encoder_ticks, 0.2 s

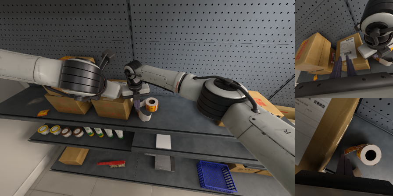R joints 89 -13 -93 45 -92 83 42, 545 98 938, 9 2 -100, 29 -96 0, 0. L joints 121 42 -111 132 -120 93 80, 498 222 1109, 72 29 -63, 2 -92 -40, 17. Torso joints 393. Base. Head 5 41. Camera 154 7 1370, 75 6 -66, 8 -100 0
3059,1901,986,2565,999,2995,2526,0,3430,2527,790,3551,682,3106,2956,17,393,0,0,2048,2100,2517

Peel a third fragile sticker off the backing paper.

3059,1902,987,2565,999,2995,2525,0,3357,2445,802,3575,633,3150,3161,17,393,0,0,2048,2100,2516
